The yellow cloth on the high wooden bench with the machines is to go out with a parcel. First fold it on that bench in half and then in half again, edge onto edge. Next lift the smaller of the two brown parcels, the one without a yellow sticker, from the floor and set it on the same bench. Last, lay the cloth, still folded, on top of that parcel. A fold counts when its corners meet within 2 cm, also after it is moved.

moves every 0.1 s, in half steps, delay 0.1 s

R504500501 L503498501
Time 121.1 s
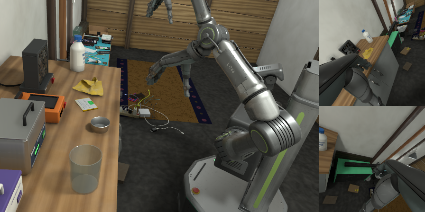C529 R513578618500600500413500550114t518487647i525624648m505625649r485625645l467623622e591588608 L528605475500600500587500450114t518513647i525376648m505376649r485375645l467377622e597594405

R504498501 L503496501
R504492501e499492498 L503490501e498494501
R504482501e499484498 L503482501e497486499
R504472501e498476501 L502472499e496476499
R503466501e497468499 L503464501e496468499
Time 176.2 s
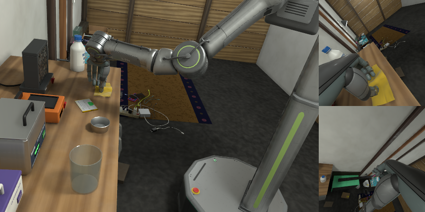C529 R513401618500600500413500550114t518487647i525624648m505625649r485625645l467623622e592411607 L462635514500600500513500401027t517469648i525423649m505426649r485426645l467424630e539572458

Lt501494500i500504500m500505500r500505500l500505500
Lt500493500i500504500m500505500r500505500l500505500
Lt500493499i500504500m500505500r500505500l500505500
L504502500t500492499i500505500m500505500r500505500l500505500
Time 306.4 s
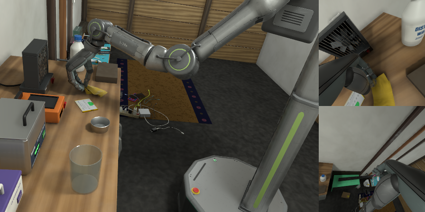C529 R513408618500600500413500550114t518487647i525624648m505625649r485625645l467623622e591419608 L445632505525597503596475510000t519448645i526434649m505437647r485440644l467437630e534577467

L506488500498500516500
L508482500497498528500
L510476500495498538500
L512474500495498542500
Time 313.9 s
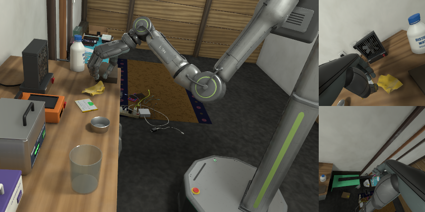C529 R513409618500600500413500550114t518487647i525624648m505625649r485625645l467623622e591419608 L461616501487599496595513530019t518463648i525426649m505426649r485426645l467423630e558593461

L490494486507498482500
hold
hold
hold
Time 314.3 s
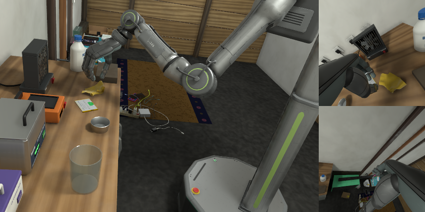C529 R513408618500600500413500550114t518487647i525624648m505625649r485625645l467623622e591419608 L459616498500600500595500531018t518463648i525426649m505426649r485426645l467423630e550587456

hold
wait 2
L494512512500498500500t500497500i500502500m500502500r500501500l500502500
L483526524500496498500t500493500i500505500m500505500r500505500l500506500
L475546533500494496500i500505500m500505500
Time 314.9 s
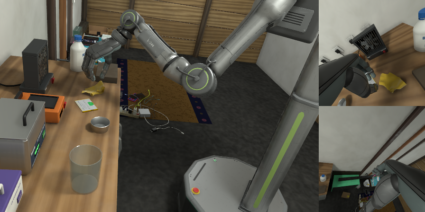C529 R513408618500600500413500550114t518487647i525624648m505625649r485625645l467623622e591419608 L458616498500600501595499531018t518462648i525427649m505427649r485426645l467424630e550587457

L473560537500492496500t500497500m500502500r500505500l500505500
L477568533t500491497i500505498m500502499
L485568524500496498500t500499500i500502500m500502500
L494558514500498500500t500496499i500502500m500501500
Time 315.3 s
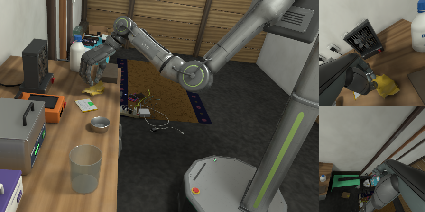C529 R513409618500600500413500550114t518487647i525624648m505625649r485625645l467623622e591419608 L454626504503600501594497535005t518455648i525432649m505431649r485432645l467430630e548588466

L498544506t501492497i500504499m500502499
L502526502t500502500i501500500m500501500
Li500499500
hold
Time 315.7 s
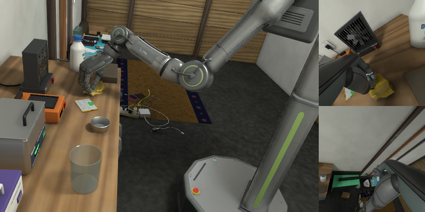C529 R513408618500600500413500550114t518487647i525624648m505625649r485625645l467623622e591419608 L452635506504600501593496536000t519450646i525435648m505434648r485432645l467431630e549589470

hold
Li500499501
L502500500
L502502500
L504504500
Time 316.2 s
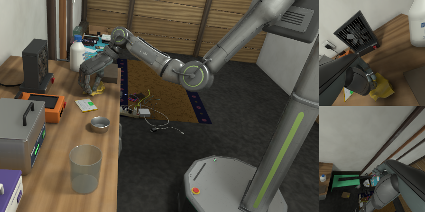C529 R513408618500600500413500550114t518487647i525624648m505625649r485625645l467623622e591419608 L452635506503600501593497536003t518455648i525434649m505434649r485432645l467431630e550589470

L504506500
hold
hold
Lt500501500i500497500m500498500r500499500l500499500
L504504502t500505500i500492500m500494500r500496500l500495500
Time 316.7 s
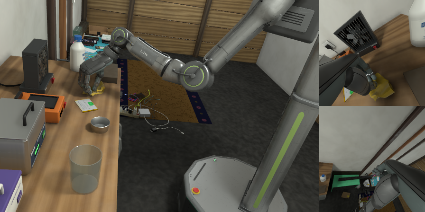C529 R513408618500600500413500550114t518487647i525624648m505625649r485625645l467623622e591419608 L452635506503600501593497536003t518455648i525435649m505434649r485432645l467431630e550589470

L506504504500498498500t500508500i501487500m500489500r500492500l500492500
L506504504t500512501i501482501m500485501r500490500l500491500
L506504504500500498500t500515501i501480501m500483501r500489500l500490500
Lt500518500i500478500m500481500r500489500l500489500
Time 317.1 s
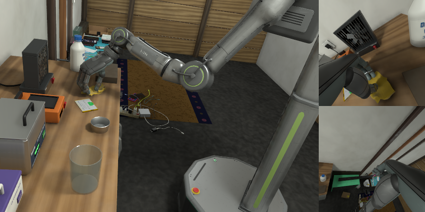C529 R513408618500600500413500550114t518487647i525624648m505625649r485625645l467623622e591419608 L453635507503600501593497536023t518464648i525424648m505423648r485423645l467421630e550590470

L504506502t500519499i500478500m500481500r500489500l500489500
L504506502t500513499i499479499m500482499r500489500l500489500
L504506502t500507500i499481499m500483499r500490500l500490500
L504506502t500505500i500483498m500484499r500490500l501492500
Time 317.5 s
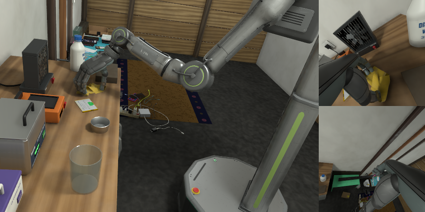C529 R513408618500600500413500550114t518487647i525624648m505625649r485625645l467623622e591419608 L453635507503600501593497536066t518484647i525400647m505401647r485409645l467407630e550590471

L504504502500502498500t500507501i500485499m500485500r500490500l500491500
L504504504t500509500i500487499m500486500r500489500l501491500
L504504504t500510501i500489500m500486501r500489500l500491498
L504506504t500510500i500498502m500486501r500489500l500492498
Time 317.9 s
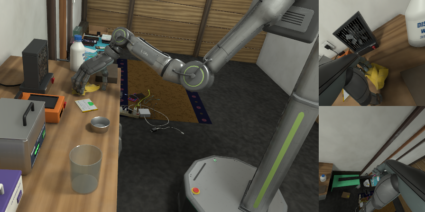C529 R513408618500600500413500550114t518487647i525624648m505625649r485625645l467623622e591419608 L453636507503600501594497535092t518493648i525381646m505385646r485395645l468395630e550590471

Lt500507500i500507503l499493498
L504506502i500510503m501495502
L504506504502502496500m501500502l500497499
L506506504i501505501m501503502
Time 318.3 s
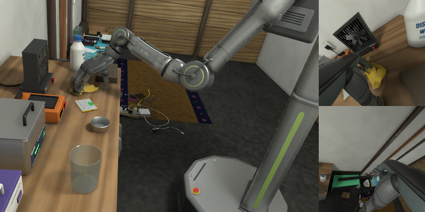C529 R513408618500600500413500550114t518487647i525624648m505625649r485625645l467623622e591419608 L453635508502600500594498535103t518501648i525384649m505376648r485386645l467388628e550590472

L506508504i501504501m500505502
L506508504m501507502
L506508504502502496500i500503500m501509502
L508508506m501511501
Lm501511501
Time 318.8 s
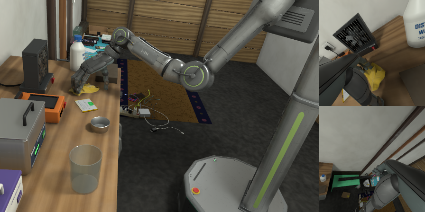C529 R513408618500600500413500550114t518487647i525624648m505625649r485625645l467623622e591419608 L453635508502600500594498534100t518501648i525388650m505378649r485386645l467385627e550590472

L508506504m500511501
L508506504m500510501
L508508504502502494500i500499500m500509501
L508508504
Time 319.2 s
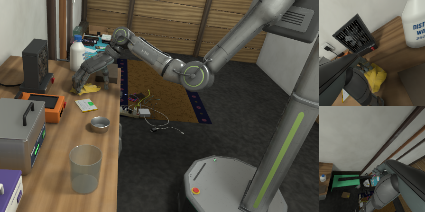C529 R513408618500600500413500550114t518487647i525624648m505625649r485625645l467623622e591419608 L453635509502600500594498534096t518501648i525389649m505386649r485386645l467385627e550590472

L508506504i500498500
hold
hold
L506508504m500503501
L506508504502502496500
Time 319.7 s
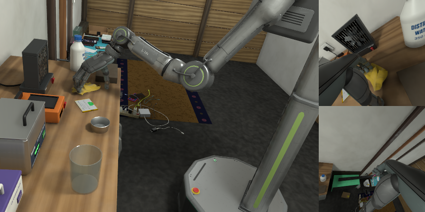C529 R513408618500600500413500550114t518487647i525624648m505625649r485625645l467623622e591419608 L453635510502600500594498533095t518501648i525387649m505389649r485386645l467385627e550590472

L506506504m501502501
hold
L502506502m501501501
L502508502
Lm501500501
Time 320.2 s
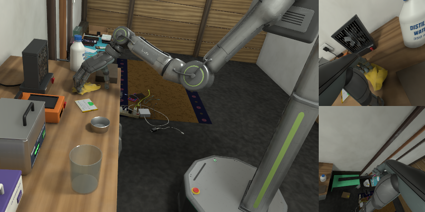C529 R513408618500600500413500550114t518487647i525624648m505625649r485625645l467623622e591419608 L453635510502600500595498532095t518501648i525387649m504390649r485386645l467385627e550590473

Lm501499501
Lm501498501
Lm502497501
hold
L504504502m502496501
L504494502m501496501
L504478500m501496501
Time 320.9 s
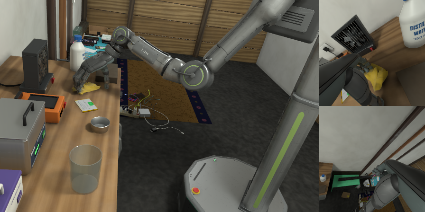C529 R513408618500600500413500550114t518487647i525624648m505625649r485625645l467623622e591419608 L453635510502600500595498532095t518501648i525387649m505389649r485386645l467385627e550590473

L504452500m500497500
L502438500
L504450502m499501499
L504472500
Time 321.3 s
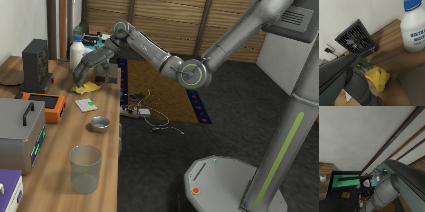C529 R513409618500600500413500550114t518487647i525624648m505625649r485625645l467623622e591419608 L453628510504600501595496532097t518501648i525387649m506385650r485386645l467385627e548589471

hold
hold
hold
L504486488500496502500m500501500l500499500
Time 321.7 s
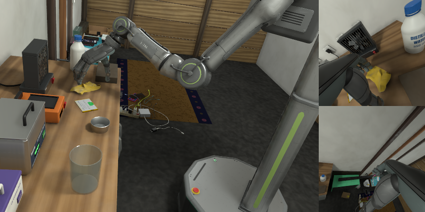C529 R513408618500600500413500550114t518487647i525624648m505625649r485625645l467623622e591419608 L453626510504600501595496532096t518501648i525387649m505387649r485386645l467385627e547588471

L509472476500492504500t500496500i500504500m500504500r500504500l500502501
L513458460498488504500t500493500i500507500m500508500r500507500l500506502
L515452456498486504500t500490500i500510500m500510500r500510500l500508503
L513454456498486504500t500489500i500511500m500511500r500511500l500509502
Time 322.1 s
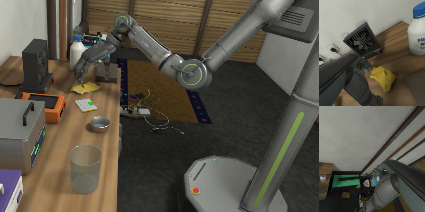C529 R513408618500600500413500550114t518487647i525624648m505625649r485625645l467623622e591419608 L454622506502600501593498536085t518496648i525393649m505393649r485391645l467390628e548588468

L511460464498488504500t500489500i500511500m500511500r500511500l500509501
L507474478t500490500i500511500m500511500r500511500l500510500
Lt500491500i500510500m500510500r500511500l500510500
L504494498t500491500i500511500m500510500r500511500l500510500
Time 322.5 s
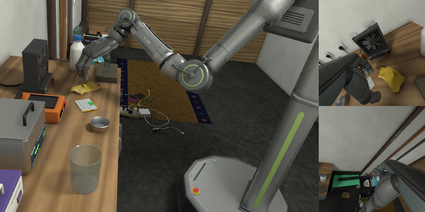C529 R513408618500600500413500550114t518487647i525624648m505625649r485625645l467623622e591419608 L455616500500600500591500542058t518483648i525407649m505407649r485406645l467403630e547587463

Lt500491500i500511500m500511500r500511500l500510500
Lt500490500i500505500m500505500r500505500l500506500
Lt500496500i500505500m500505500r500505500l500505500
Lt500496500l500504500
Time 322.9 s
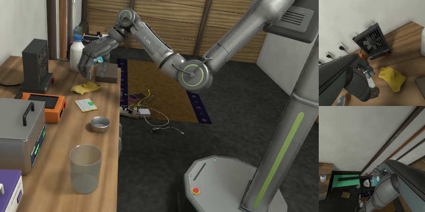C529 R513408618500600500413500550114t518487647i525624648m505625649r485625645l467623622e591419608 L455616500500600500591500542036t518472648i525418649m505417649r485417645l467413630e547587463

Lt500499500i500502500m500501500
L500500504500498500500t501489498i500506499m500503499r500506500l500507500
L494502508500494500500t500498500i500503500m499503500r500503500l500502500
L488506514500492500500t500496500i500505500m499505500r500505500l500504500
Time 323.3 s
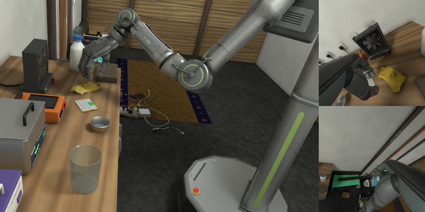C529 R513408618500600500413500550114t518487647i525624648m505625649r485625645l467623622e591419608 L455616500500600500590500543026t518466647i525423649m505421649r485422645l467420630e547587463

L484508516500490500500t499498500i500504500m500504500r500506500l500505500
L481512519500488500500t500496500i500505500m500505500
L477514521502486500500t500496500i500505500m500505500r500506500l500505500
L475514525502484500500t500497500i500505500m500505500r500505500l500505500
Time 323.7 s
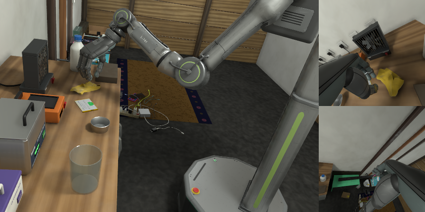C529 R513408618500600500413500550114t518487647i525624648m505625649r485625645l467623622e591419608 L452618503501600500587499549018t518463648i525428649m505426649r485429645l467425630e545586467

L473516525500482498500t500496500i500505500m500505500l500505500
L473518527500482498500t500496500m500505500
L475524525500482498500t500496500m500503500
L477528523500484500500m500501500
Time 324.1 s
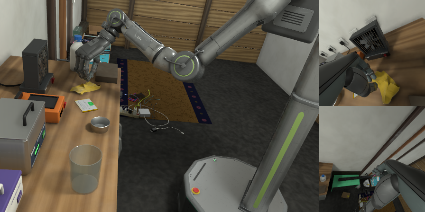C529 R513408618500600500413500550114t518487647i525624648m505625649r485625645l467623622e591419608 L447622507502600501582498557007t518458648i525433649m505433649r485433645l467430630e541584475

L479530519500486500500t501487496i500507498m500503499
L481534517500488500500t499500500i500499500m500501500
L483534518502490500500t500499500i500500499
L490532514500492500500t499504502i500497501m500499501
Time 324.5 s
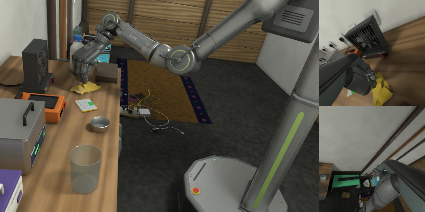C529 R513408618500600500413500550114t518487647i525624648m505625649r485625645l467623622e591419608 L443628511503600502577497564000t518453647i525435649m505435649r485433645l467430630e538582482

L494526510500494502500m500499500
L498522506500496502500
L500522502
L502518500
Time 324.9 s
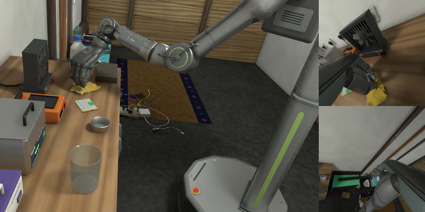C529 R513408618500600500413500550114t518487647i525624648m505625649r485625645l467623622e591419608 L441633512502600502575497566004t518455648i525433650m505434649r485433645l467430630e537581486

hold
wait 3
L504498502
L504502500
L502504500
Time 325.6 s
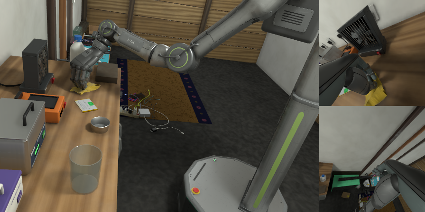C529 R513408618500600500413500550114t518487647i525624648m505625649r485625645l467623622e591419608 L441635512502600502575497566004t518455648i525433650m505434649r485433645l467430630e537581487

L502506500
L504508500
Li500499500
hold
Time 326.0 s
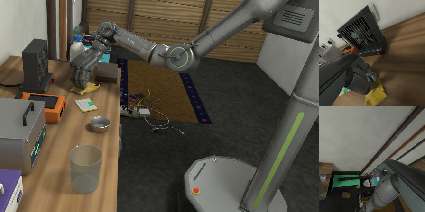C529 R513408618500600500413500550114t518487647i525624648m505625649r485625645l467623622e591419608 L441635512502600502575497567003t518455648i525435649m505434649r485433645l467430630e537581487

hold
L504506502t500503499i500495500m500497500r500497500l500497500
L506506506500502496500t500507499i500490500m500493500r500494500l500494500
L506504508t501512499i500485500m500490500r500491500l500491500
L504504510502504496500t501516500i500481501m500486501r500489500l500490500
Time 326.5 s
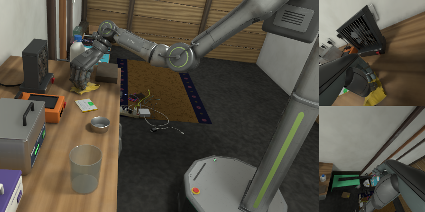C529 R513408618500600500413500550114t518487647i525624648m505625649r485625645l467623622e591419608 L441636512502600502575497566011t517459647i525431647m505430648r485429645l467426630e537581487

L502504508502504498500t500513501i500479501m500483501r500489500l500489500
L500504506500504498500t500509501i500478501m501481501r500489500l500489500
L500504504500504498500t500508501i500477500m501480500r500489500l500489500
L502506504500504498500t500509500i501478499m501480499r500489500l500490500
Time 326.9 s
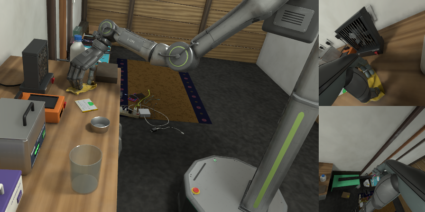C529 R513408618500600500413500550114t518487647i525624648m505625649r485625645l467623622e591419608 L441635514503600502576496565046t518475648i524410648m505411648r485415645l467412630e537581488

L502506504500504498500t500510500i501480499m500481499r500489500l500492500
L502504506500504498500t500511500i501483499m500483499r500489500l501493500
L502504506500506498500t500511500i500486499m500485500r500489500l500490500
L502504506t500511500i500488499m500486500r500489500l500491499
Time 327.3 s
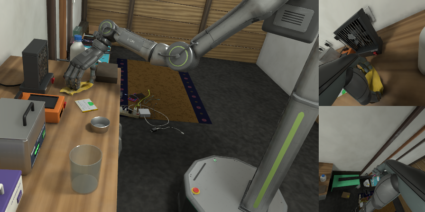C529 R513409618500600500413500550114t518487647i525624648m505625649r485625645l467623622e591419608 L441635515503600502578496563081t518487648i525386647m505390646r485400645l468400630e537580489

L502504506502504498500i500494500l500494499
L502504506502504498500i500506502m499494501l500496499
L502504506502506498500i500513503m499499502
L502504506t500501500i500512503m500502503
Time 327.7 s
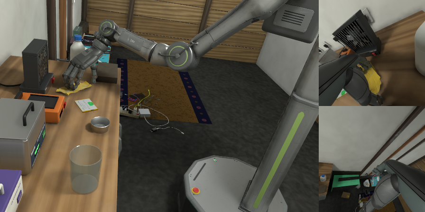C529 R513408618500600500413500550114t518487647i525624648m505625649r485625645l467623622e591419608 L441635516503600501579497561097t518496648i525382647m504381646r485391645l468392629e537580489

L502506506502506498500i500510502m501504503
L504506508i500508501m501506502
L504506508504506498500i500507501m501508502
L506508508i500505500m501509501
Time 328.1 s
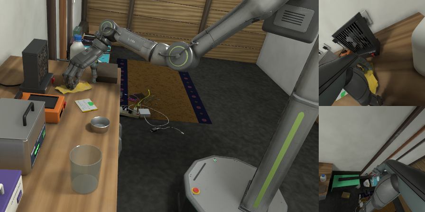C529 R513408618500600500413500550114t518487647i525624648m505625649r485625645l467623622e591419608 L440635516502600501581498559091t518497648i525392649m504383649r485391645l468392629e537581489

L506508508504506496500m501509501
L506506508m501508501
L506506508502504496500i501500500m501508501
L506506508502504496500i501499500
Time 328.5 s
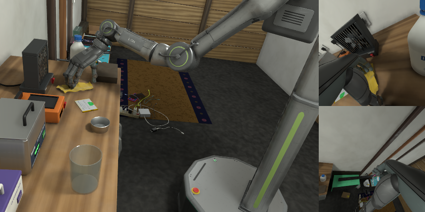C529 R513408618500600500413500550114t518487647i525624648m505625649r485625645l467623622e591419608 L440635517502600501582498557086t518497648i525396649m505390649r485391645l468392629e537581489

L504506508502506496500i501498500m500506501
Li500498500
L504506508504506496500i500498500
Li500498500
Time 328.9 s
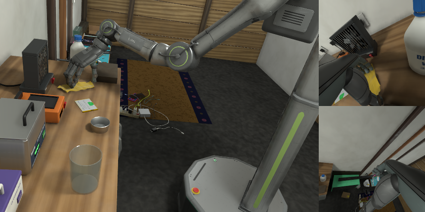C529 R513408618500600500413500550114t518487647i525624648m505625649r485625645l467623622e591419608 L440635518503600501584498555085t518497648i525394649m504394649r485391645l468392629e537581489

L504504508502506496500m501501500
hold
L502506506502506498500m501500500
L500504504m501499501
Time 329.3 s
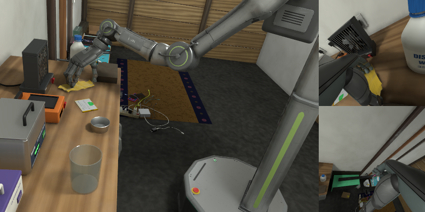C529 R513408618500600500413500550114t518487647i525624648m505625649r485625645l467623622e591419608 L440635519503600501585497553085t518497648i525392649m505395649r485391645l468392629e537581490

L498504502502504498500m501498501
hold
Lm500497501
Li499500500m500496501
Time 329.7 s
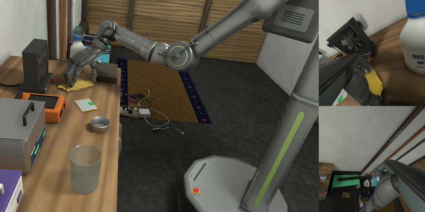C529 R513408618500600500413500550114t518487647i525624648m505625649r485625645l467623622e591419608 L439635519503600501586497551085t518497648i525392649m505395649r485391645l468392629e537580490

Lm500495501
hold
L504504500i500499500m500494501
L504494500
L504482500m500494500
L502458498
L502436500i500501500m500500499
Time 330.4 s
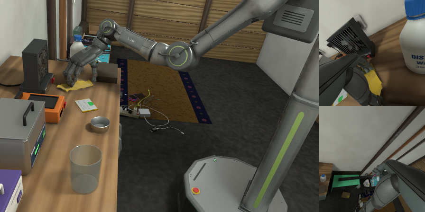C529 R513409618500600500413500550114t518487647i525624648m505625649r485625645l467623622e591419608 L439634520504600501586496551088t518497648i525391649m505390650r485391645l468391629e536580489

L502442500m500503500
L504464500m500503500
hold
hold
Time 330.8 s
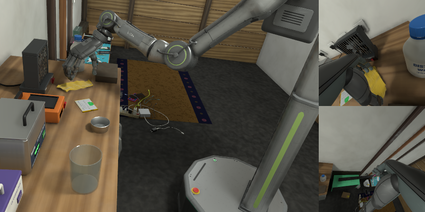C529 R513408618500600500413500550114t518487647i525624648m505625649r485625645l467623622e591419608 L439626519504600501586496551087t518497648i524392649m505391649r485391645l468391629e535579488

L502498502
hold
hold
hold
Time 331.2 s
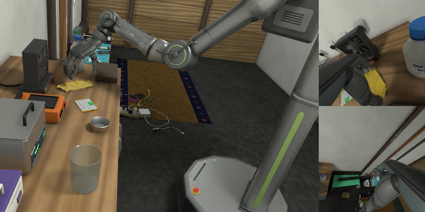C529 R513408618500600500413500550114t518487647i525624648m505625649r485625645l467623622e591419608 L439626519504600502586496551087t518497648i524392649m505391649r485391645l468391629e535579488

L504496502
hold
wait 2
L502494494500510500500m500501500r500501500l500502501
L500488486500520502500t500496500i500504500m500505500r500504500l500505501
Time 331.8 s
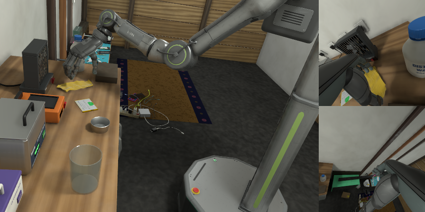C529 R513408618500600500413500550114t518487647i525624648m505625649r485625645l467623622e591419608 L439626520504600502586496551087t518497648i524392649m505391649r485391645l468391629e535579488

L497482474500530502500t500493500i500508500m500508500r500508500l500508501
L495478470502536504500t500490500i501510500m500510500r500510500l500510500
L495478466502540502500t500489500i501511500m500511500r500510500l499510500
L495478466502542502500t500490500i500511500m500511500r500510500l499510500
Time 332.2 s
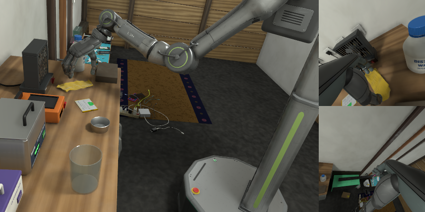C529 R513408618500600500413500550114t518487647i525624648m505625649r485625645l467623622e591419608 L439624516504600501593496537073t518490648i525400649m505399649r485399645l468401630e536580481

L495478464500544502500t500491500i500511500m500511500r500511500l500510500
L493478464500544504500t500491500i500511500m500511500r500511500l500510500
L495478464500544504500t500490500i500511500m500511500r500511500l500510500
L495476464502544504500t500490500i500511500m500511500r500511500l500505500
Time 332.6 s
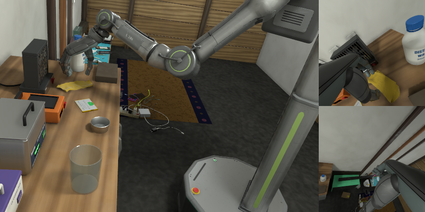C529 R513408618500600500413500550114t518487647i525624648m505625649r485625645l467623622e591419608 L437621510503600500599497513047t518478648i525414649m505414649r485413645l467414630e536579470

L495476466502542504500t500489500i500506500m500505500r500506500l500505500
L495478466502540502500t500499500i500501500m500501500r500505500
L495480472502536502500t501490498i500507499m500504499
L497484478500528502500t500498500i500502500m500502500
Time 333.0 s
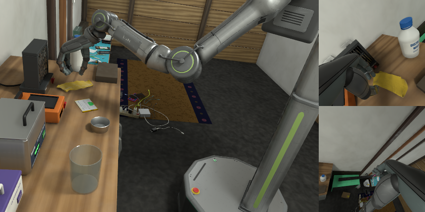C529 R513408618500600500413500550114t518487647i525624648m505625649r485625645l467623622e591419608 L436618504501600500599499487027t518467648i525423649m505422649r485423645l467421630e535576458

L500488486500518502500t500497499i500502499
Lt500488497i499505498m500503499
Lt499499500i500499500m500501500
hold
